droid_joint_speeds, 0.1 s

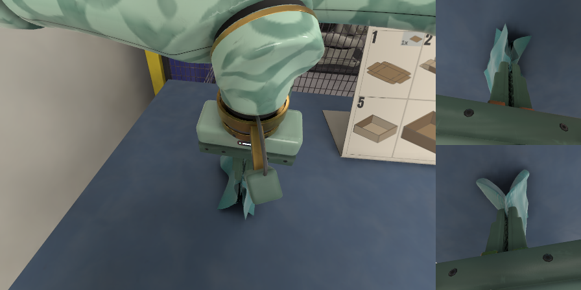R joints 136 0 -109 67 -86 107 25, 565 25 119, -16 0 -99, 1 -100 0, 3. L joints 138 18 -97 115 -106 98 -115, 467 22 115, 18 0 -98, 0 100 0, 3. Torso joints 123. Base. Head 12 44. Camera 256 17 374, 70 15 -70, 21 -98 0

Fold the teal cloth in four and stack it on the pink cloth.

[0.17, -0.17, 0.01, -0.30, 0.05, 0.29, -0.23, 1.00, 0.20, 0.11, 0.11, -0.07, 0.17, 0.18, -0.25, 1.00, 0.000, 0.000, 0.000, 0.00, 0.00, 0.00]
